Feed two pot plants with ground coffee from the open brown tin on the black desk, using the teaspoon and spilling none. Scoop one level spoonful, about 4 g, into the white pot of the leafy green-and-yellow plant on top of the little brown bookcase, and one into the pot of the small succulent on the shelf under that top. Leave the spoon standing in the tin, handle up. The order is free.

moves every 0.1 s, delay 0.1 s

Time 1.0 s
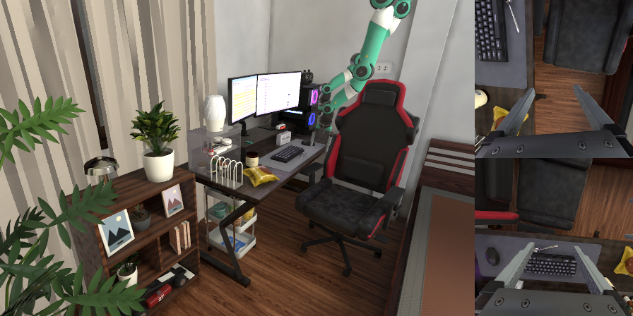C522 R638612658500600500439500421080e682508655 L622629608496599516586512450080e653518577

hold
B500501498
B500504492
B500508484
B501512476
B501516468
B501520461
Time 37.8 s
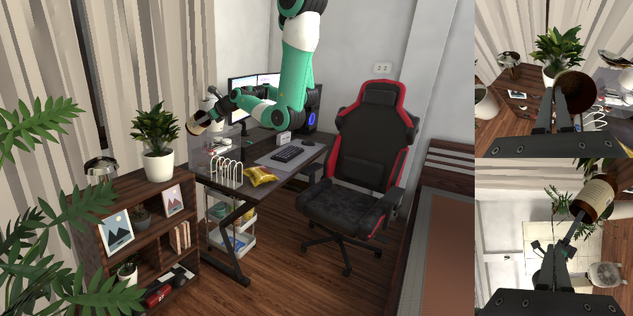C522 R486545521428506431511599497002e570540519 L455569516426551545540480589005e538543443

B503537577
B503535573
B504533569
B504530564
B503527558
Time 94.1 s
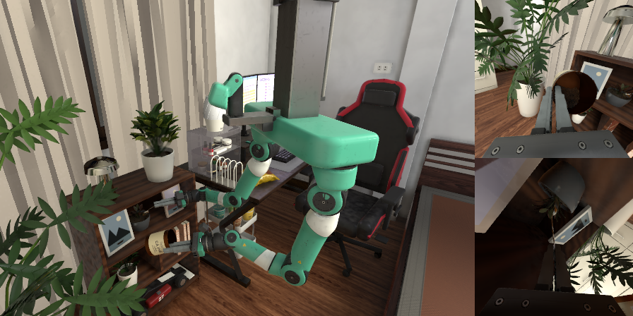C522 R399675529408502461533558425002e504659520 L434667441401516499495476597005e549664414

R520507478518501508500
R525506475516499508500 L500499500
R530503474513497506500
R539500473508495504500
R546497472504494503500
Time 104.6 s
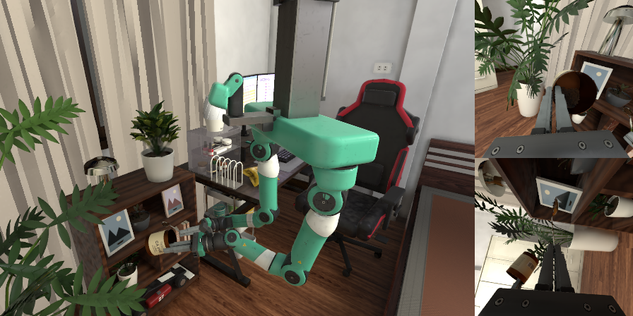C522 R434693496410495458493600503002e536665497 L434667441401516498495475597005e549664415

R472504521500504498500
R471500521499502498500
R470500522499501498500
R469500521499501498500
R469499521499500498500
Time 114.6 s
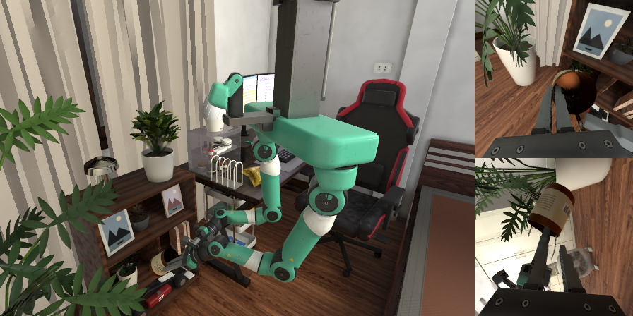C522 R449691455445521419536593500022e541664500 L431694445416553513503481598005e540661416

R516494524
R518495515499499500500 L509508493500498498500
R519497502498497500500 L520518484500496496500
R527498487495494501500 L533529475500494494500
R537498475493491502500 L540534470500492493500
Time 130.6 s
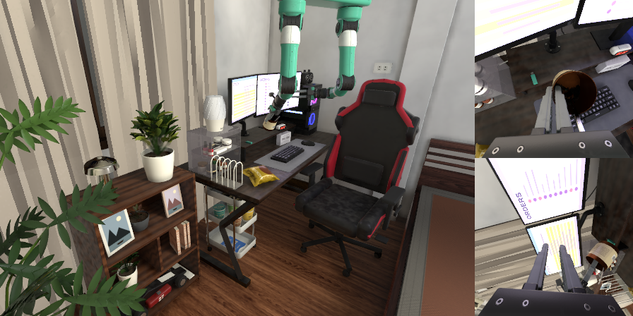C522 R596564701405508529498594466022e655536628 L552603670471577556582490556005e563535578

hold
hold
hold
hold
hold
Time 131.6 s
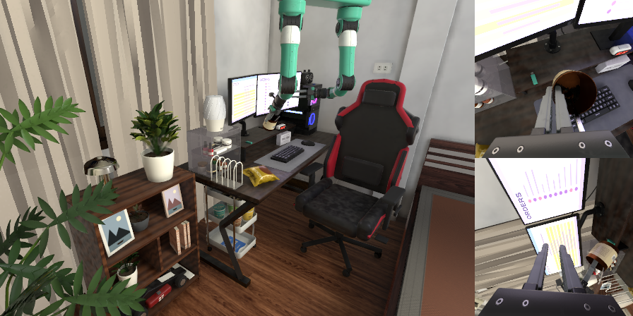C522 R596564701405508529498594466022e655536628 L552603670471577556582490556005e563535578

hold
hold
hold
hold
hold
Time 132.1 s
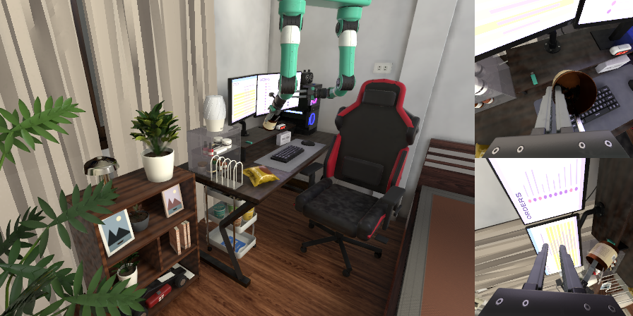C522 R596564701405508529498594466022e655536628 L552603670471577556582490556005e563535578

hold
hold
hold
hold
hold
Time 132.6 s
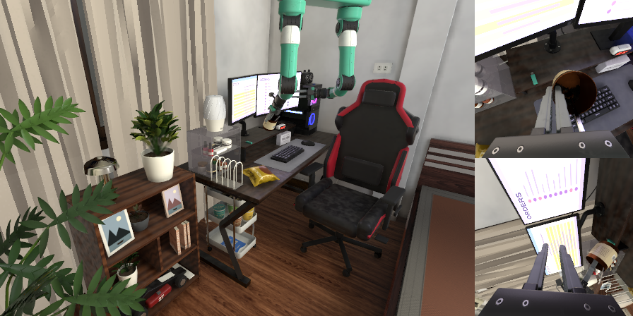C522 R596564701405508529498594466022e655536628 L552603670471577556582490556005e563535578

hold
hold
hold
hold
hold
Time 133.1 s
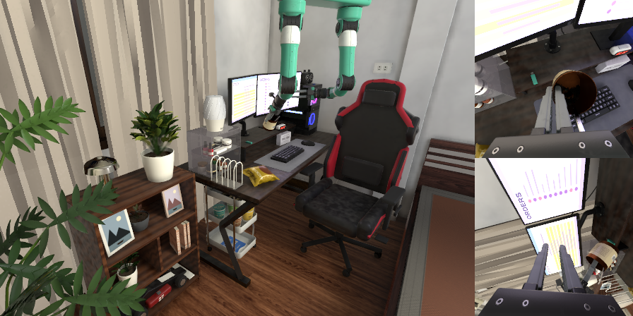C522 R596564701405508529498594466022e655536628 L552603670471577556582490556005e563535578

hold
hold
hold
hold
hold
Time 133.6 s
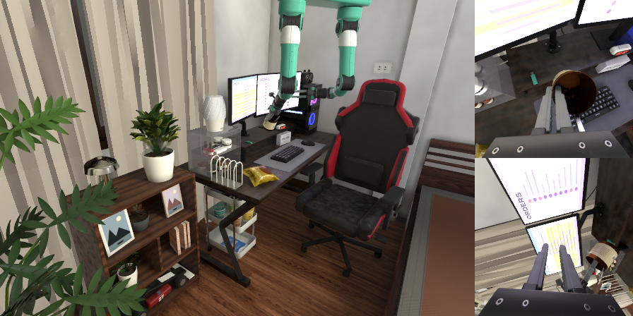C522 R596564701405508529498594466022e655536628 L552603670471577556582490556005e563535578

hold
hold
hold
hold
hold
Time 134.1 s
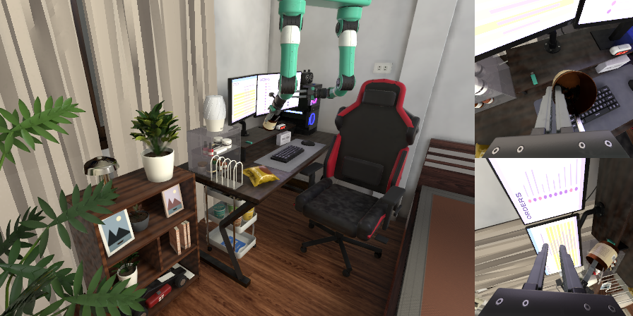C522 R596564701405508529498594466022e655536628 L552603670471577556582490556005e563535578

hold
hold
hold
hold
L494511490498494497500
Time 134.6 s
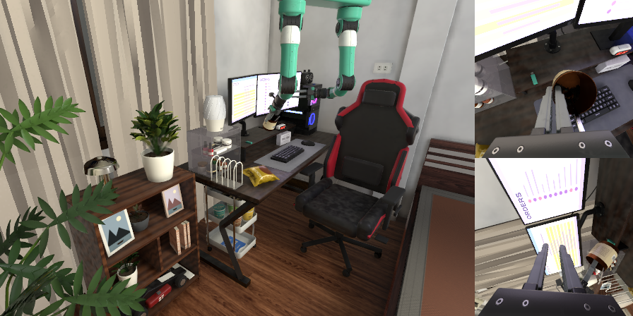C522 R596564701405508529498594466022e655536628 L552603670471577556582490556005e563535578

L487522481495488495500
L483529474493484493500
L483529473493483493500
L485529473494482493500
L486528473494482494500
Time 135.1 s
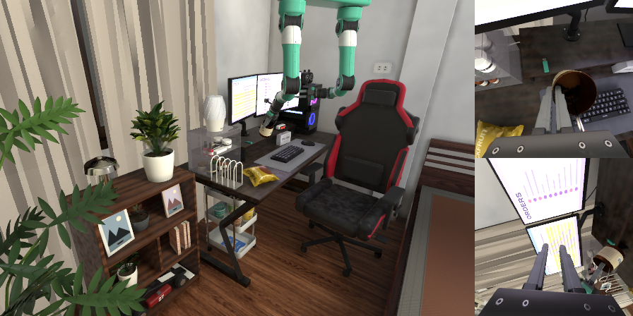C522 R596564701405508529498594466022e655536628 L546614661468584543567489573005e568535579

L488527474494482494500
L489526474494482493500
L490525475494482493500
L491524475495482493500
L492523477495482494500
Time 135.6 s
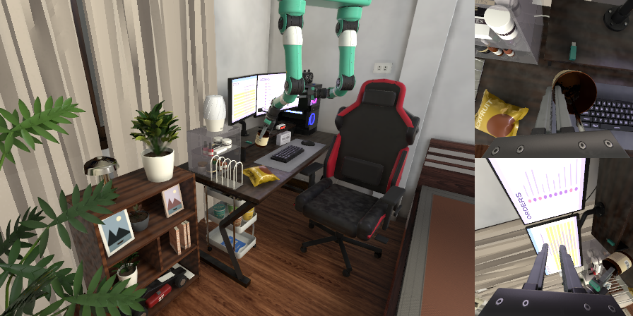C522 R596564701405508529498594466022e655536628 L540627648467591524542491590005e573537584

L493522477495482493500
L492521480496482493500
L492521481496482493500
L491520483496482494500
L490518484496482494500
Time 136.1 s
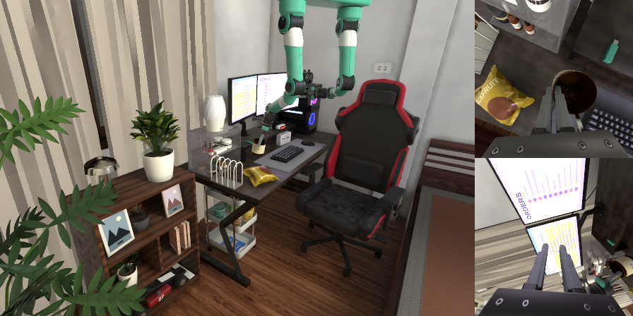C522 R596564701405508529498594466022e655536628 L536637638473596508512495599005e576539592

L487516485497482493500
L484516487498482493500
L485516491498486495500
L488518494498490497500
L494521497
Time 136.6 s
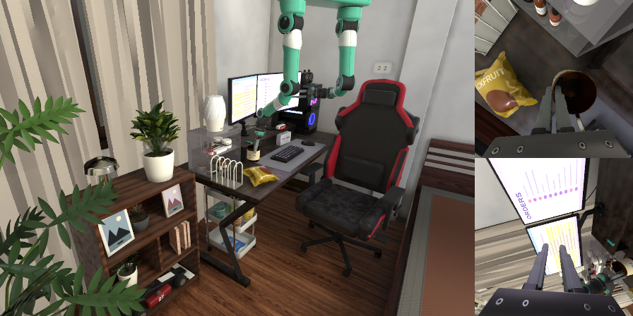C522 R596564701405508529498594466022e655536628 L530646633482598498485499599005e572541604

L497523499
L500519500
L501513500
L501508500
L501506500
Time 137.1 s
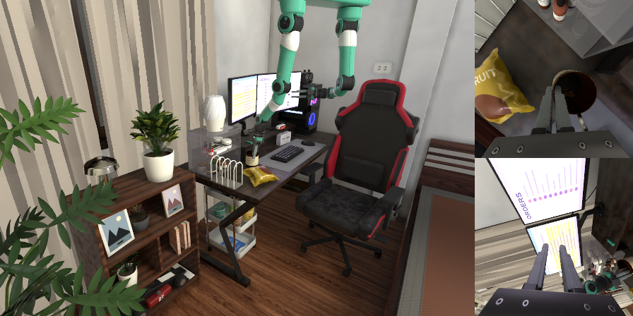C522 R596564701405508529498594466022e655536628 L529655632483598497482500598005e562541613

L500503500
hold
hold
hold
hold
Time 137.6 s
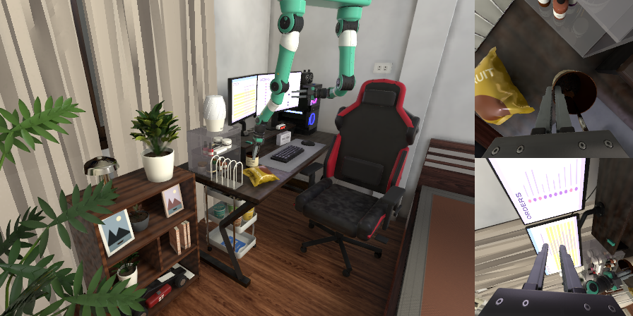C522 R596564701405508529498594466022e655536628 L529656632483598497482500598005e560540615

hold
L499500500
hold
hold
hold
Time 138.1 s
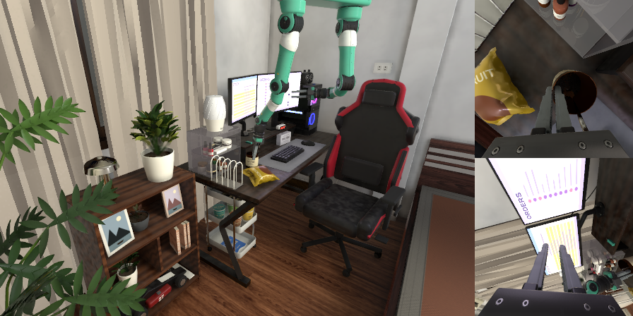C522 R596564701405508529498594466022e655536628 L528656632483598497482500598005e560540615

hold
L500501500500500500517
hold
hold
hold
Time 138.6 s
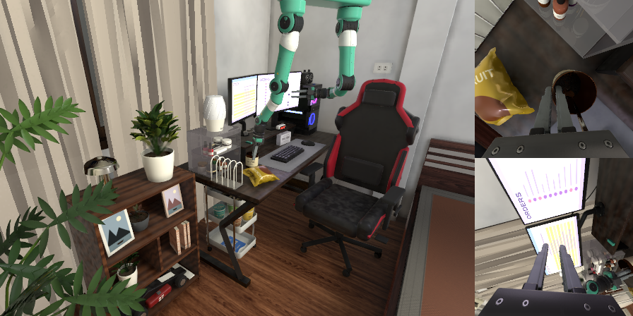C522 R596564701405508529498594466022e655536628 L528656632483599497482500598015e559540615

hold
hold
hold
hold
L500499499
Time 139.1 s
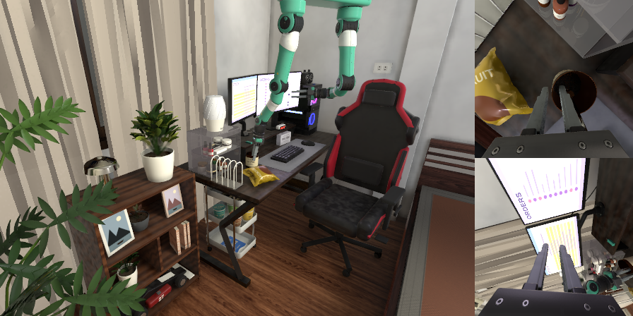C522 R596564701405508529498594466022e655536628 L528656632483598497482500598022e559540616

L500495499
L500489500
L500484500
L500480500
L499477500
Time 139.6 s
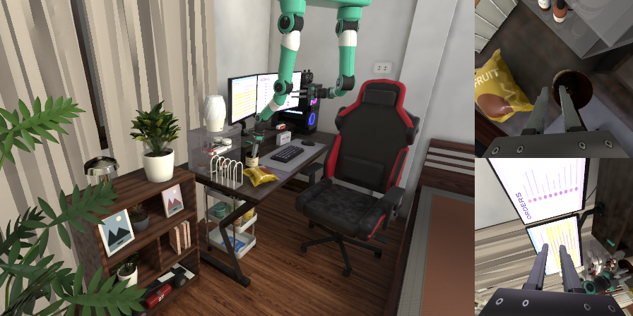C522 R596564701405508529498594466022e655536628 L528651632483598497482500598022e564541611

L497474501501500501500
L487469504504501506500
L476465506506502511500
L470465508507502513500
L470469508507502513500
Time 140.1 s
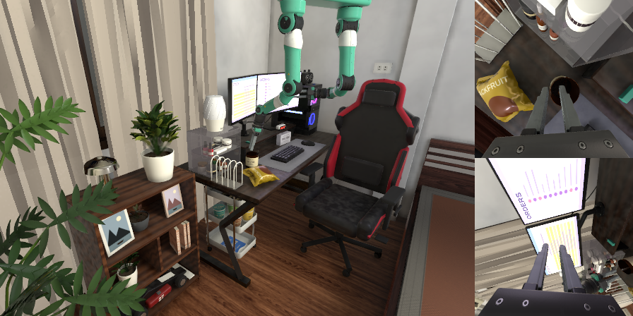C522 R596564701405508529498594466022e655536628 L523637634475597502484493599022e574541602

L480480505504502509500
L491491502
hold
hold
hold
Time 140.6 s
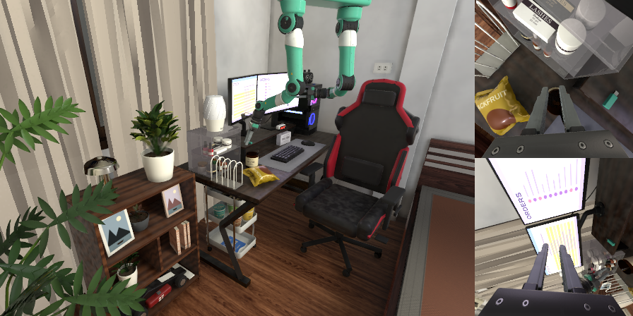C522 R596564701405508529498594466022e655536628 L516630636465594508487487598022e578540600

hold
hold
hold
hold
hold
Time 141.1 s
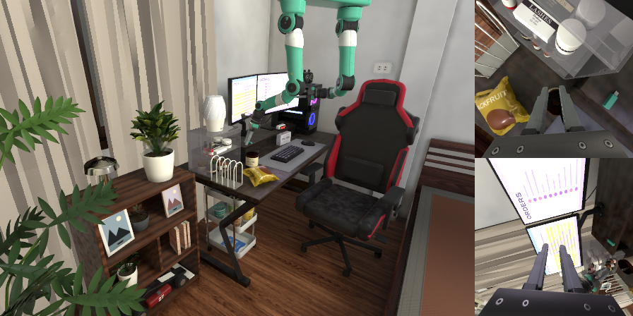C522 R596564701405508529498594466022e655536628 L516630636465593508487487598022e578540600

hold
hold
hold
hold
hold
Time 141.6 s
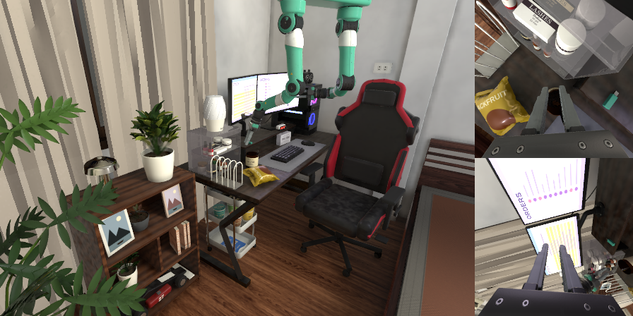C522 R596564701405508529498594466022e655536628 L516630636465593508487487598022e578540600

hold
hold
hold
hold
hold
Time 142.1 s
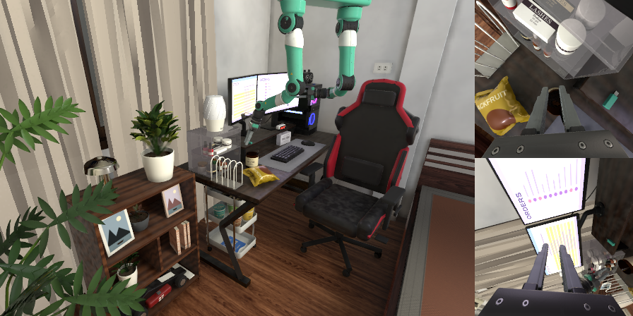C522 R596564701405508529498594466022e655536628 L516630636465593508487487598022e578540600

hold
hold
hold
hold
hold
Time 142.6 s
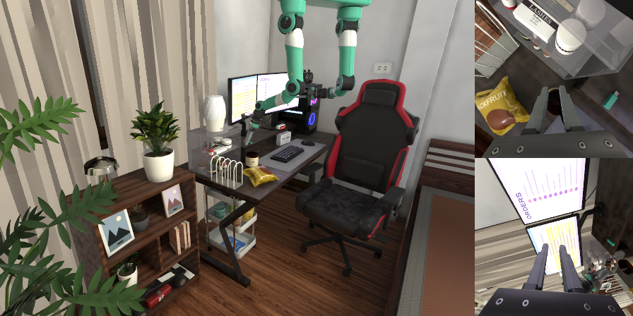C522 R596564701405508529498594466022e655536628 L516630636465593508487487598022e578540600

done
